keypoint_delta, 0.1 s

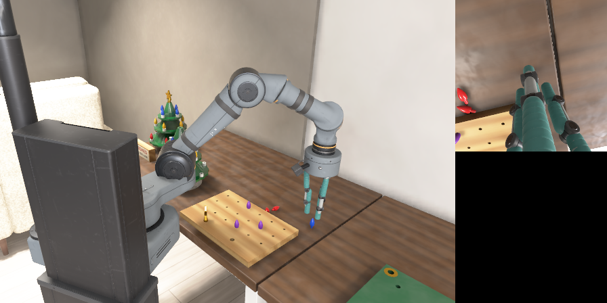R 272 604 915, -1 100 0, 94 1 -33, 29. Base. Camera 664, 1 41 91, 100 -1 0

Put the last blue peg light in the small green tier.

R501502500503501499503500499 B500500500
